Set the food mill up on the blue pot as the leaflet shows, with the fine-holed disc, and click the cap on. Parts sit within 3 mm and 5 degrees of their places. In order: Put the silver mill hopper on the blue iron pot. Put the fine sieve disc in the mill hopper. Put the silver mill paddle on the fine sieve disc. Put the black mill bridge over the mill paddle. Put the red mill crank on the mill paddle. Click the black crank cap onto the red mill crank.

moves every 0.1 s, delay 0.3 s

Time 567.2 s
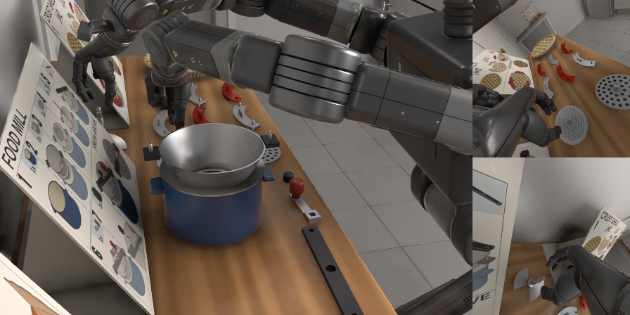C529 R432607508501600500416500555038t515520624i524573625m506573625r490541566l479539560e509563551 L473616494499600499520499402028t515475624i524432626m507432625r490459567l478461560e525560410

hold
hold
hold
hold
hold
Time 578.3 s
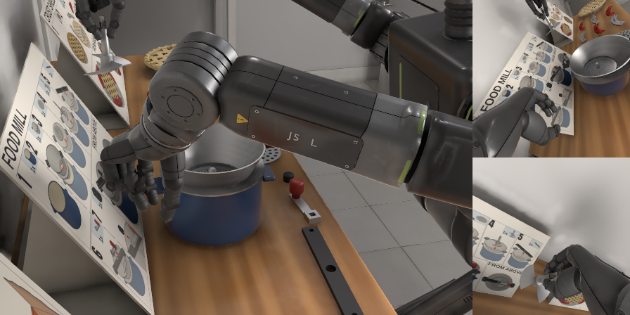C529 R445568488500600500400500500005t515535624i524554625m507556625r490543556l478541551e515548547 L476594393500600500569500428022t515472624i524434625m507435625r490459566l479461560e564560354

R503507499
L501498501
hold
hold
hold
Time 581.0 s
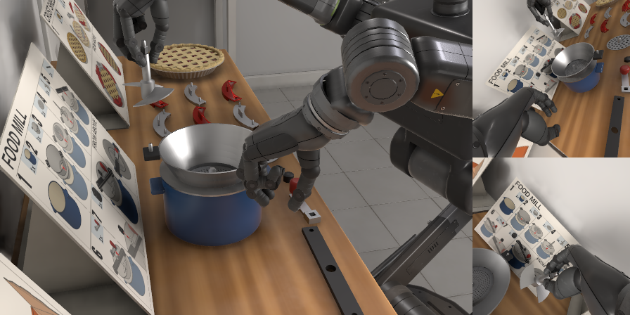C529 R464573469500600500410500456005t515535624i524554625m507556625r490543556l478541551e503549553 L515594397500600500588500453022t515472624i524434625m507435625r490459566l479461560e610560385

hold
hold
hold
hold
hold
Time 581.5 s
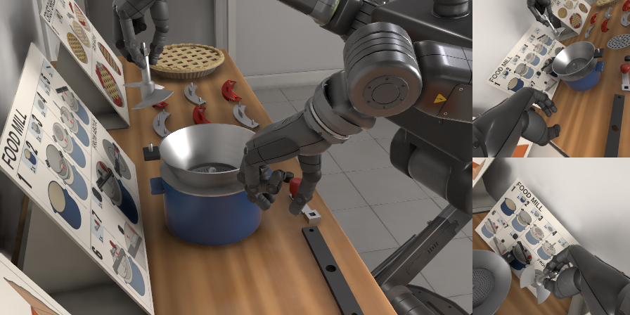C529 R464573468500600500410500456005t516535624i525554626m506555625r490543556l478541551e502549553 L515594395500600500588500453022t515472624i524434625m507435625r490459566l479461560e610560385

hold
Lm500500501
Lt500501501i500498501m500501500
Rt501514496i497492497 Lt500511502i499487502m499509494
Lt500525502i496473502m499521474
Lt500534499i496467498m499520458
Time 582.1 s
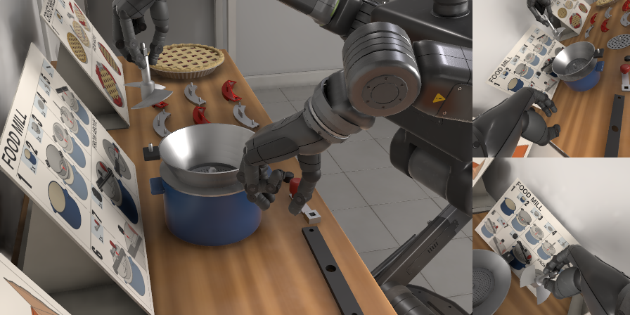C529 R464573468500600500410500456004t516535624i525554626m506555625r490543556l478541551e502549553 L515594395500600500588500453022t515472624i524434625m507435625r490459566l479461560e610560385

Lt500529497i493474496m501510461
Lm501501480
Li496495498m501501493
Lm500500496
hold
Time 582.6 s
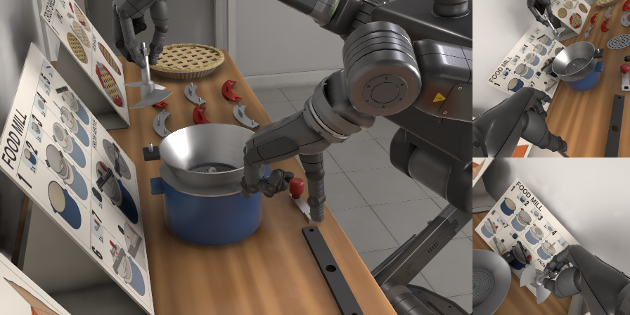C529 R464573468500600500410500456004t516535624i524555626m506555625r490543556l478541551e502549553 L515594395500600500588500453062t515505625i519399625m506457584r490459566l479461560e610560385

Rt500514495m500493497
hold
hold
hold
hold
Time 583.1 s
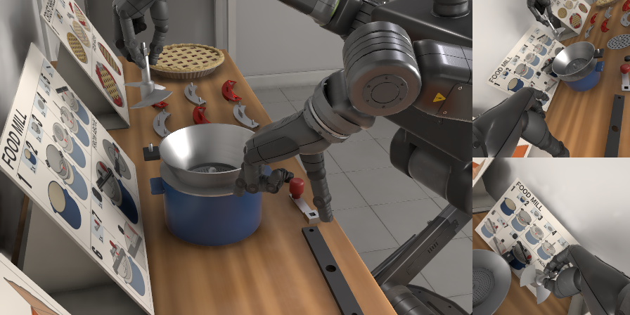C529 R464573468500600500410500456005t516536624i524555626m506555625r490543556l478541551e502549553 L515594395500600500588500453071t515512623i515395624m506457575r490459566l479461560e610560385

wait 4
R507496497500498500500 L506504506500498500500t500499501i500506502
R513493492500494500500 L512511510500494500500t500494501i500514502
R521493486500489501500 L517520513500489500500t500488501i500517497
R525495482500486501500 L520526515500485500500t500486501i500512494
R528500480500484501500 L521531517500482500500i500510487
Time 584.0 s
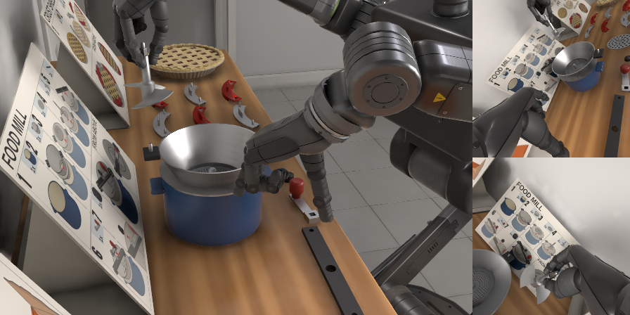C529 R465573467500600500410500456005t516536624i524555626m506556625r490543556l478541551e503548553 L515595396500600500589500454071t515512623i515396624m506457575r490459566l479461560e611561385

R528504480499482500500 L521533517499481500500i501511486e525504498
R527507481499482500500 L520534517500481500500t500499497i501511489
R526511482500482500500 L519533517500481500500t500495493i500503495
R526515482500482501500 L519534516500481500500t501489485i500502499
R523519483499482501500 L518533514500482500500t501489484i500502500
